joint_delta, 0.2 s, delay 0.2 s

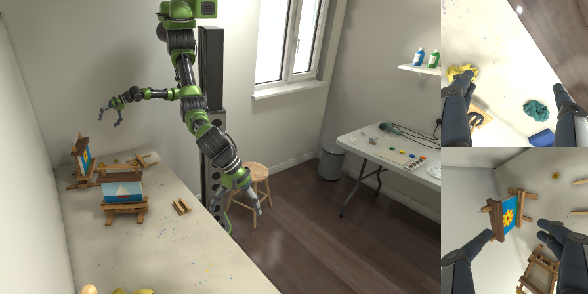R joints -21 -20 122 -17 -28 -155, 496 -83 321, 55 20 -81, -82 -8 -57, 74, tips 0 -46 146, 12 46 146, -12 45 147. L joints 88 50 50 -36 -80 -116, 42 917 382, -1 4 -100, -88 48 2, 126, tips 0 75 145, 12 -74 147, -12 -74 147. Torso joints 810. Base. Camera 280 1534 955, -25 -84 -47, -96 28 1

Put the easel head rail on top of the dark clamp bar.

R504500500507501494501t500500500i500500500m500500500 L500496511502495497500 B500501502
